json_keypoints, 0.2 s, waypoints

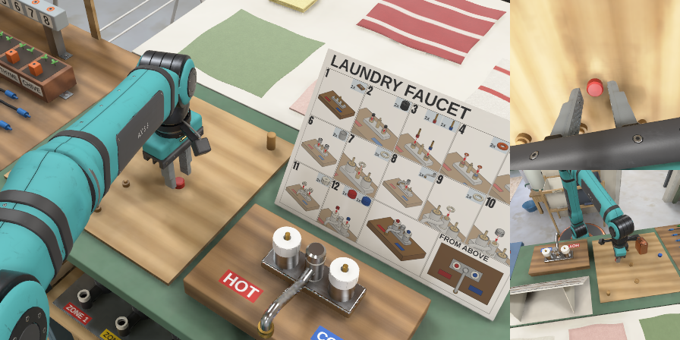R 632 166 38, 0 0 -100, -99 13 0, 33. Camera 4 -327 873, 61 32 -72, 47 -88 0
{"arm": {"points": [631.9, 166.3, 158.1, 657.9, 162.8, 38.1, 605.6, 169.6, 38.2]}}

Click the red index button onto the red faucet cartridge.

{"arm": {"points": [631.9, 166.1, 143.7, 657.8, 162.9, 23.6, 605.5, 169.6, 23.7]}}
